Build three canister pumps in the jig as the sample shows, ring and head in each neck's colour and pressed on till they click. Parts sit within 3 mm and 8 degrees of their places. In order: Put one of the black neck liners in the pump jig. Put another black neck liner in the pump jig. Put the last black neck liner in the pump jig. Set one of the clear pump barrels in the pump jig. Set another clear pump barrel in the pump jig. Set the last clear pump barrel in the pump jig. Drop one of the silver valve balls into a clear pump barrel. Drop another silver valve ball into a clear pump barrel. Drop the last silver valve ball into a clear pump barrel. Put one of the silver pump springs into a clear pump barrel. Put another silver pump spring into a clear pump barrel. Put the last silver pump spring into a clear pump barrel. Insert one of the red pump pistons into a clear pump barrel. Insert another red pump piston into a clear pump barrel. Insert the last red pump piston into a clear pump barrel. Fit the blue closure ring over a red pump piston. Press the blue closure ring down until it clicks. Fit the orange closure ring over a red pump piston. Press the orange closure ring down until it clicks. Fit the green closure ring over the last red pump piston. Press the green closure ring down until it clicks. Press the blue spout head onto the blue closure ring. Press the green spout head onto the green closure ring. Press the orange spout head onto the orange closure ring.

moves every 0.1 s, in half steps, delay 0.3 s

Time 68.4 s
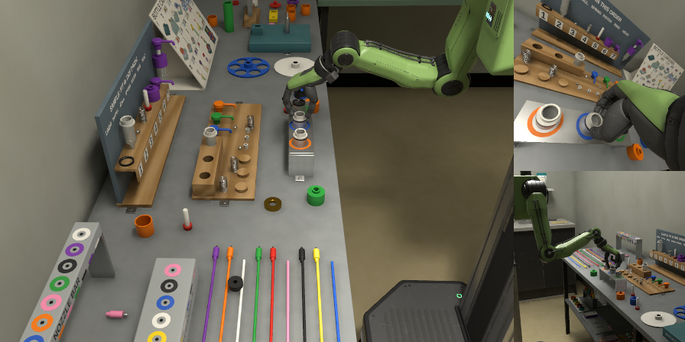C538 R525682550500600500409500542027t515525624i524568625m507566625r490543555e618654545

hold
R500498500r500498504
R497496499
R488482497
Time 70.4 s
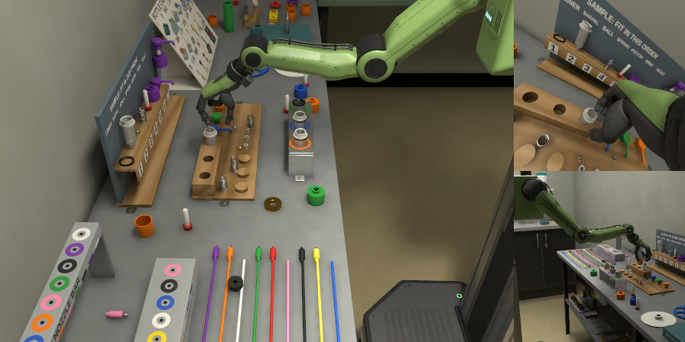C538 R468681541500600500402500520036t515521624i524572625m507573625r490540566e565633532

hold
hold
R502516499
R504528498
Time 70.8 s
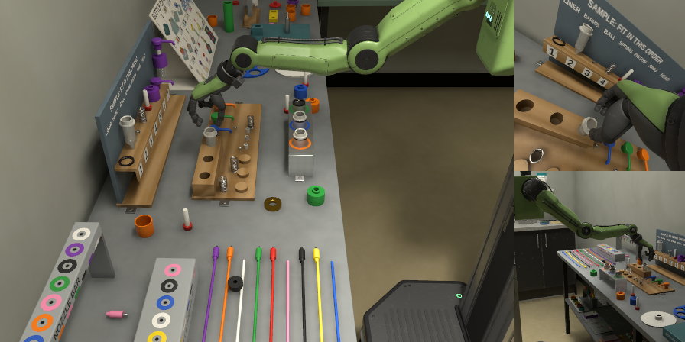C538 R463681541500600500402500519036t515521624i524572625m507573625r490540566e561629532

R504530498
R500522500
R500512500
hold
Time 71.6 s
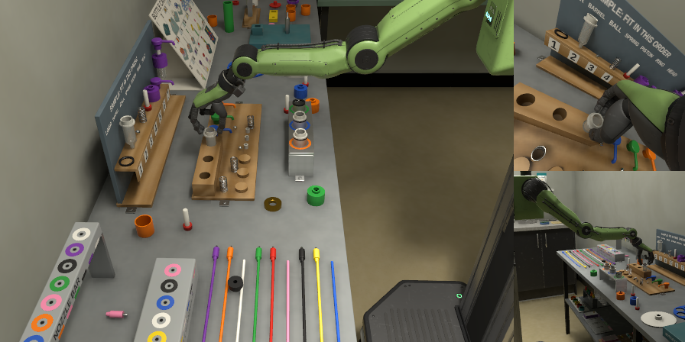C538 R464687540500600500402500518036t515521624i524572625m507573625r490540566e560629531

Rt500504500i500495500m500495500
Rt500504500i500495500m500495500
Rt500501500i500495500m500499500
Ri500499500m500498499
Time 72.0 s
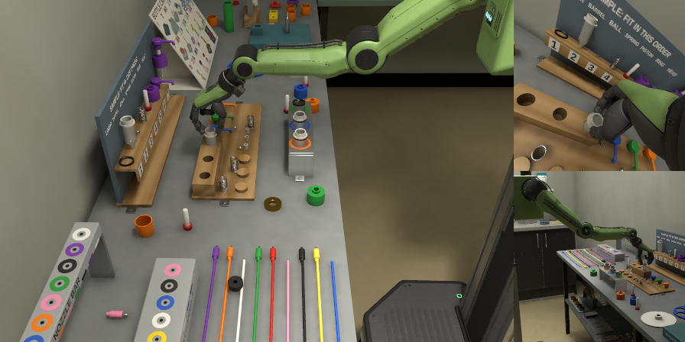C538 R464687540500600500402500518027t515526624i524568625m506568625r490540566e560629531

Rt500507498i499498499m500495498r500500499
Rt501513496i499496498m499493497r500500497
Rt501513497
Ri499495499m500492497r500500497
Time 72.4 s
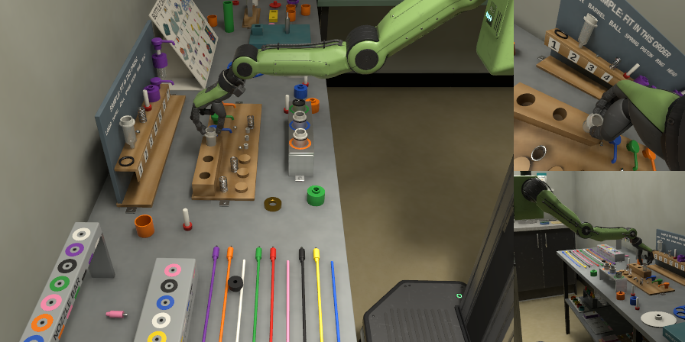C538 R464687540500600500402500518025t515526625i524564626m507567626r490540566e560629531

Rr500500497
hold
Rr500500497
hold
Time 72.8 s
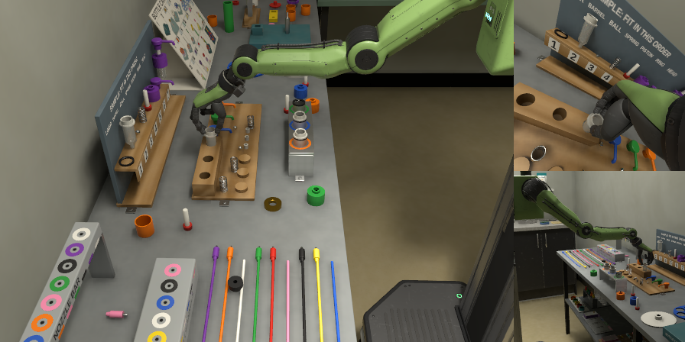C538 R464687540500600500402500518023t515528624i524564625m506567626r490540563e560629531

R500498500r500501497
R500482500
R500464500
R502452499r500501498
R502450499
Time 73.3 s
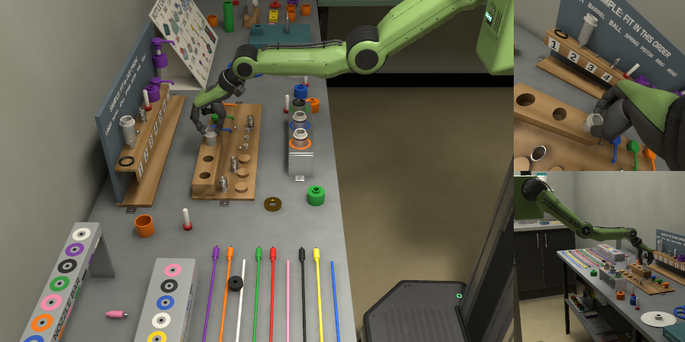C538 R464687541500600500402500519023t515528624i523564625m507567626r490540559e561629531

R509446505500502500500
R523444512500506500500t501512497i499493498r500502499
R550450524500512500500
R575460535500516500500t501513497
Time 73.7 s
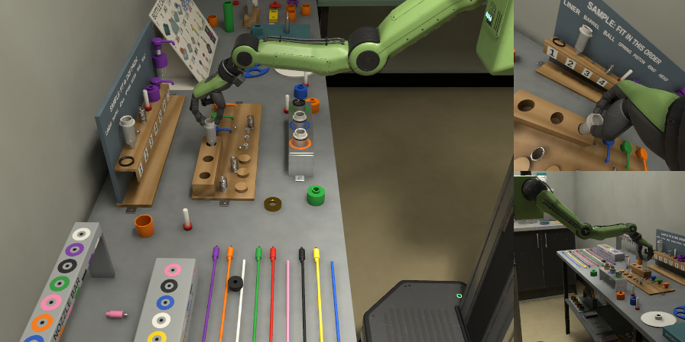C538 R464679541500600500402500519021t515528624i523564625m507565625r490542556e561630532

R591470543500520500500t501515496i499492498m499493498
R595476545500524500500t502517495i499491497m499492497
R595482547499526498500
R595482547499528498500
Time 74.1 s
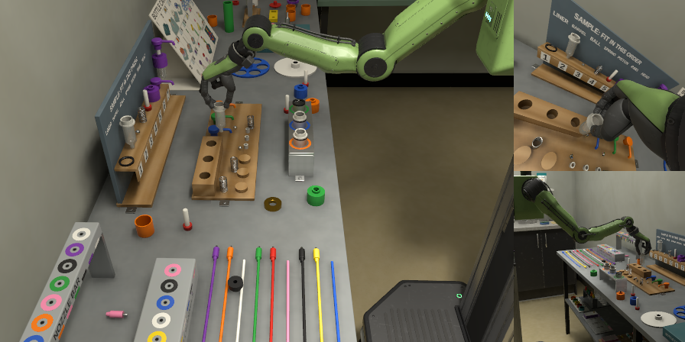C538 R473668545499600500403499526021t515528624i524564625m507565625r490543555e569636535

R595482547499530498500
R595482547499532498500
R591482547499534498500
R588484546500536500500
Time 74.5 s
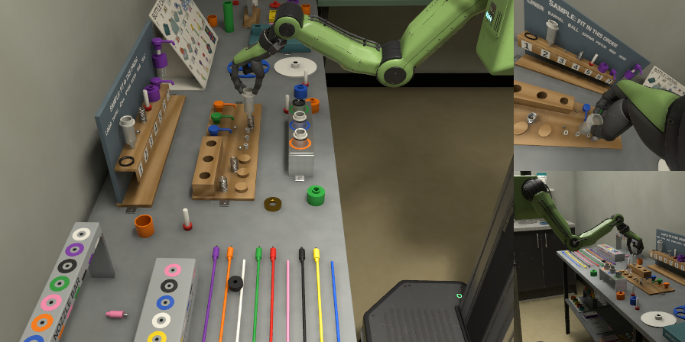C538 R493664554499600500410499543020t515529624i524564625m506564625r490544555e583644543

R583486544500536500500
R576492538499534498500
R562504531499528498500
R546514524499520498500
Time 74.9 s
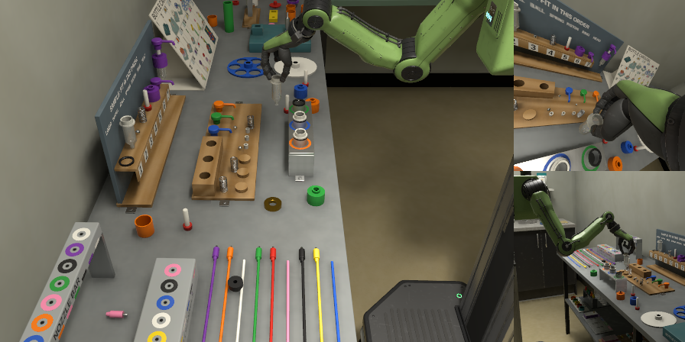C538 R512660564499600500422499563020t515529624i524564625m506564625r490544555e597647554

R524512515500512500500
hold
hold
hold
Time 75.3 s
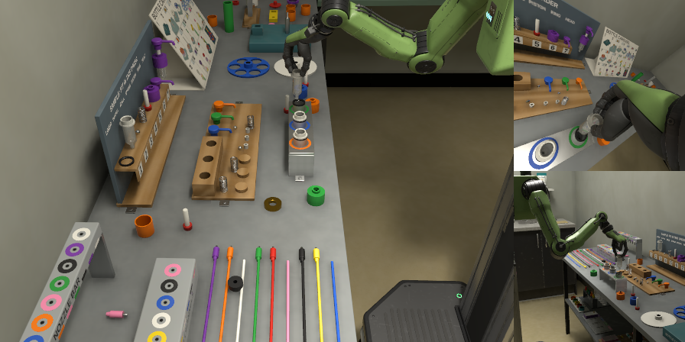C538 R525660570499600500436500577020t515529624i524564625m506564625r490544555e607646562

hold
R499506498503492497500
R499514498505486496500m500493498
R501524497504486498500
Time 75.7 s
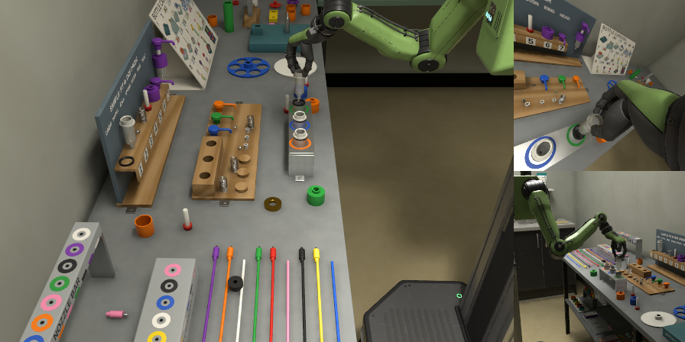C538 R526661571499600500438499579020t515529624i524564625m506564625r490544555e608645562

R501530497502490499500
R502530499500494500500
R500530500500494500500
R500532500500494500500
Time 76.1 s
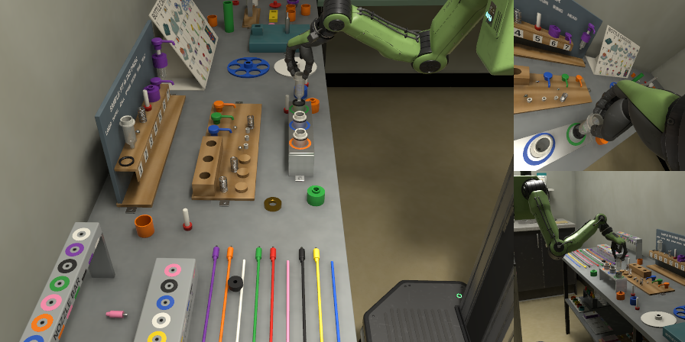C538 R526663571501600502433499575020t515529624i524564625m506564625r490544555e610646562

R499534498500494500500
R499542498501492502500
R500548500501490502500
R500546500500492500500
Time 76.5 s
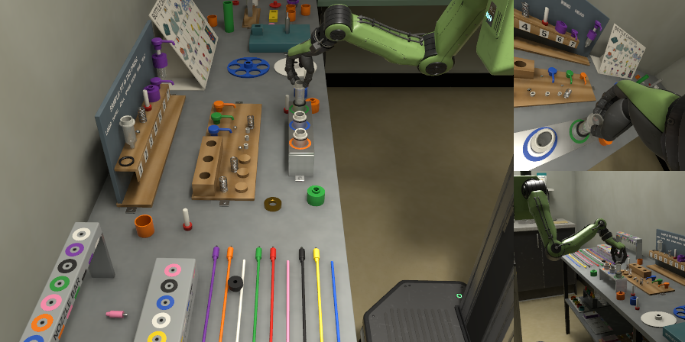C538 R526670571501600503429499571020t515529624i524564625m506565625r490544555e613647561

R502538499500494500500
R499522498500496500500
hold
R500500500
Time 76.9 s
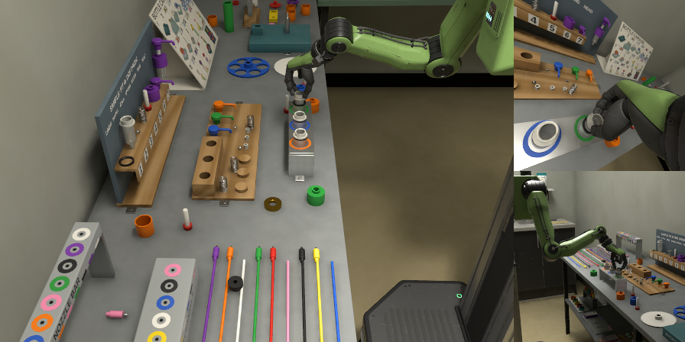C538 R526679571500600503425499566020t515529624i524564625m506565625r490544555e617648559

hold
Rt502512497i499493498m500495498
Rt501504499i500498499m500498499
Rt500499500i500501500m500501500
R500498500t500498500i500502500m500502500
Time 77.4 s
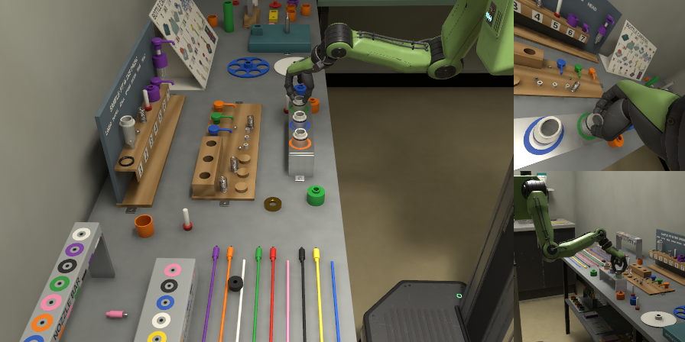C538 R526682571500600502424499565020t515529624i524564625m506564625r490544555e618649559

Rt500497500i500503500m500503500
Rt500496500i500504500m500504500
Rt500496500i500505500m500505500r500498504
Rr500497506
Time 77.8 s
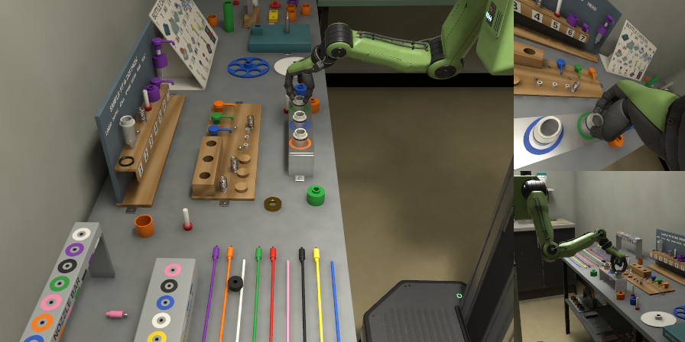C538 R526682571501600503424499565024t515527624i524565625m506566625r490544555e618649559

Rt500499500m500502500r500498507
R497496499t500505500i499496500m500495500r500499507
R488478499500502500500m500495500
R471464500500504500500i500495500m500495500
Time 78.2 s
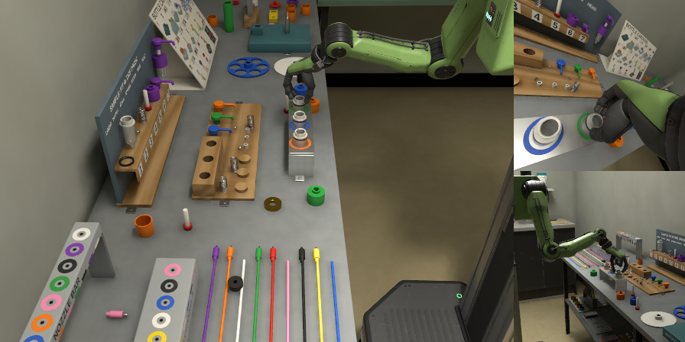C538 R526682571500600503424499565034t515522624i524571625m506571625r490541560e618649559

R437478502498498501500t500504500i500496500m500496500
R409508501498490501500i500499499m500498499
R393530501498484501500t500501500i500498500m500498500
R392538504500482500500t500503499i500498500m500498499
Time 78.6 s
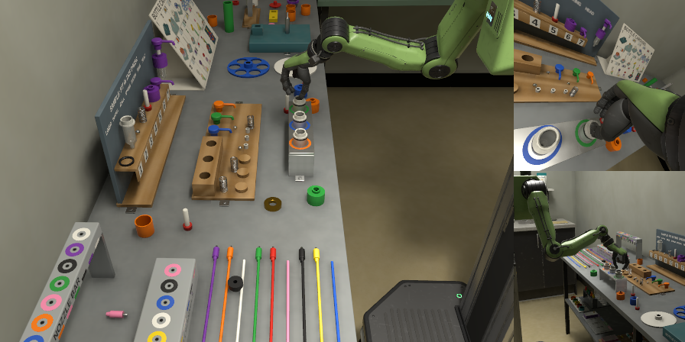C538 R523678571500600502425499566025t515527624i524567625m506567625r490540565e614648559

R395542505500482500500t501509497i499495499m500495498r500500498
R399544504498484501500t500501500i499500500m500499500r500500501
R405550503498486501500t501505499i500499499m500498499r500500499
R414554503499488503500t500497501i501502501m500502501r500500501
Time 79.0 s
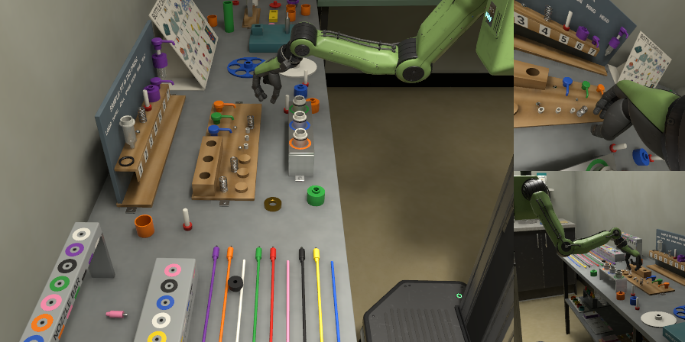C538 R501683571501600501418500557018t515531624i524563625m506563625r490541566e596647552

R438556503499490503500t500496501m500502501
R463554501501492502500
R486536502
R496514502501498502500
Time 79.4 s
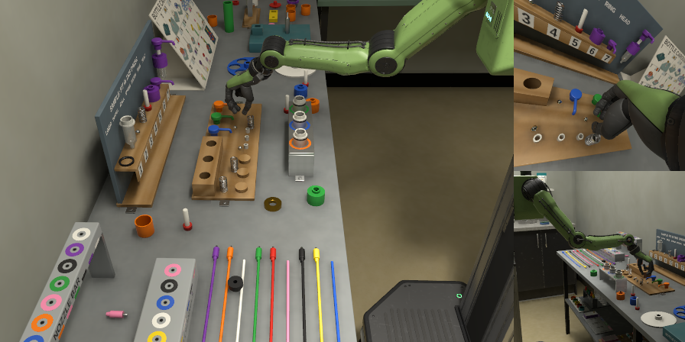C538 R482693572501600500413501549013t516534623i524563625m506562624r490541565e577639547

hold
hold
R504516498
R504530498500498500500
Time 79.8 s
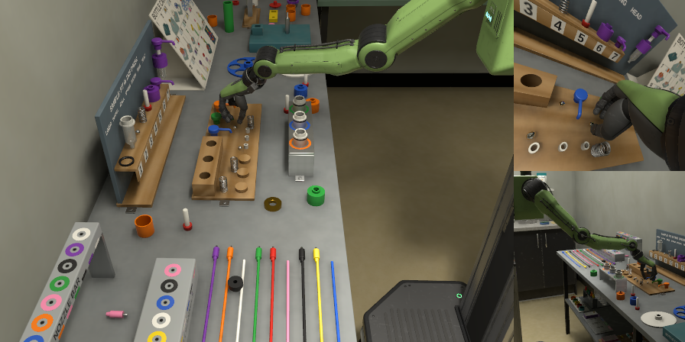C538 R479699572500600500411500547019t515530624i524563625m506563625r490541566e570634546

R504532498
R502522499500498500500
R502512499
hold
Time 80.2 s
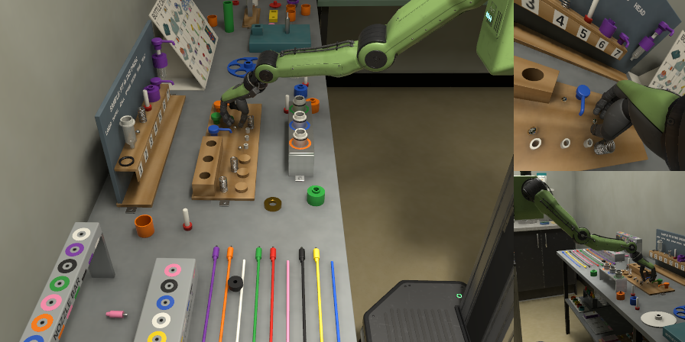C538 R479703572500600500411500546019t515530624i524563625m506563625r490541566e570634545

hold
Rt500504500i500496500m500496500
Ri500495500m500495500
Rt500504500i500495500m500495500
Rt500504500i500495500m500495500
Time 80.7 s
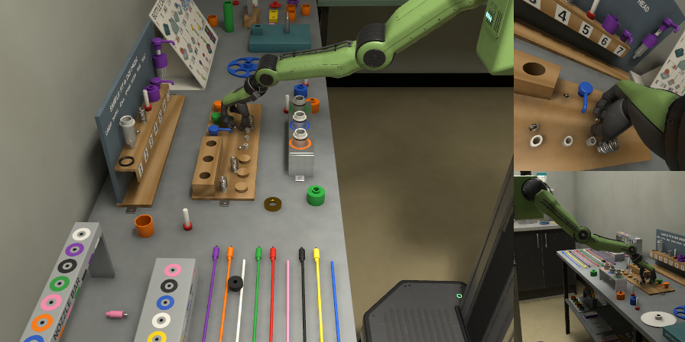C538 R479705572500600500411500545019t515530624i524563625m506563625r490541566e569633545

Ri500495500m500495500
Rt500503500i500494500m500495500
Rt500499500i500494500m500495500
Rt500503499i499498499m500499499
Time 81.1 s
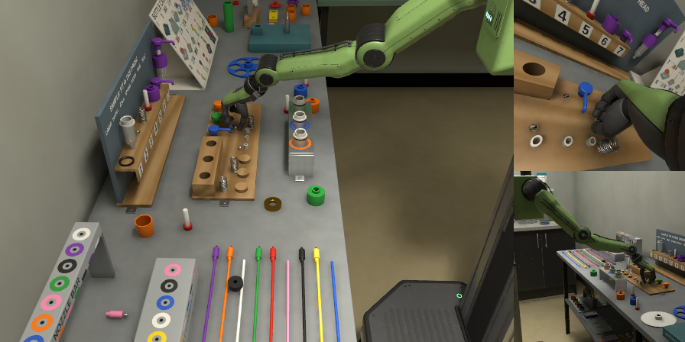C538 R479705572500600500411500545009t515534624i524558626m506558625r490541566e569633545

Rt500507498m500499498r500500497
hold
Rt501508498i499498499m500497499r500500497
Ri499496499r500500497
